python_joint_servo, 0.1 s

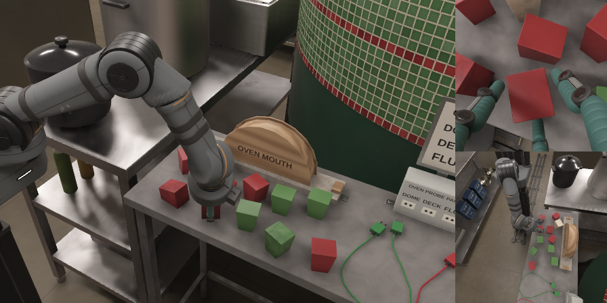R joints -43 21 54 99 35 49 -1, 461 382 48, -25 43 -87, 53 81 25, 72. Torso joints 935. Base. Camera 854 -283 819, -37 70 -62, 87 49 3
arm.servo_j([-0.753, 0.365, 0.949, 1.730, 0.612, 0.850, -0.018])
arm.gripper.move(0.072)
torso.move(0.935)
base.move(0.000, 0.000, 0.000)

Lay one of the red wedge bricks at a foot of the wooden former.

arm.servo_j([-0.740, 0.362, 0.920, 1.740, 0.584, 0.871, -0.008])
arm.gripper.move(0.073)
